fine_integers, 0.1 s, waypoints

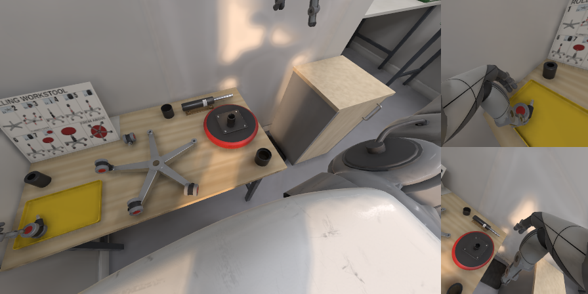R 507 -415 1250, 0 0 -100, 100 0 0, 104, tips 9 -10 133, 26 112 135, 7 113 135, -11 43 72. L 475 599 794, 35 -21 -91, -52 -85 0, 64, tips 12 -11 134, 25 -91 135, 7 -91 135, -11 -44 71. Base. Head -25 57. Camera 116 -28 1413, 49 -23 -84, -42 -91 0
50662,-41501,124978,-22209,-22194,12,10370,875,-1007,13303,2585,11217,13495,653,11267,13535,-1116,4318,7169,47508,59948,79394,28531,-8084,6141,6378,1215,-1107,13354,2523,-9099,13532,669,-9111,13520,-1086,-4356,7115,0,0,0,-4311,9983

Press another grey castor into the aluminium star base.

50661,-41577,124963,-22211,-22198,-3,10370,877,-993,13308,2491,11221,13493,655,11266,13535,-1185,4275,7159,47351,59376,75461,28593,-8209,6085,5908,1265,-1458,13354,2523,-8749,13532,669,-8761,13520,-1084,-4357,7124,-30,-75,0,-4311,9983
